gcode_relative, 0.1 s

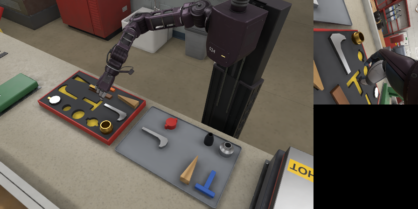R 582 -247 106, 22 -32 -92, 82 57 0, 23, tips 13 15 105, 13 64 105, 5 37 62, -9 34 56, -18 33 50. Base. Camera 866 497 849, -43 -53 -73, -78 63 0

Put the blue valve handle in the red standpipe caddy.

G91 G1 X0.0 Y0.0 Z0.0 A0.0 B0.0 C0.0 S23.5
M100 (base) -0.6 -2.7 1.3
